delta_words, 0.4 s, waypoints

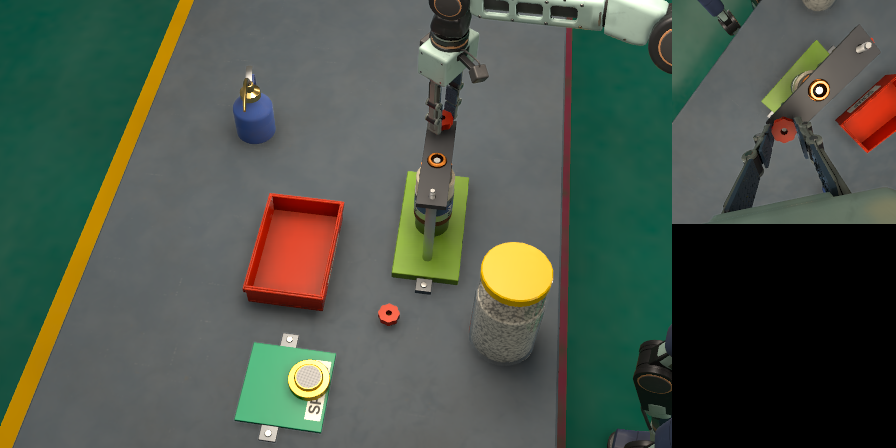R 151 1176 1109, 0 100 -1, -66 -1 -75, 36. Camera 1416, -3 80 59, 100 4 0

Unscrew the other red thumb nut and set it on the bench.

R left 1 up 2 tipaway 0 open 11
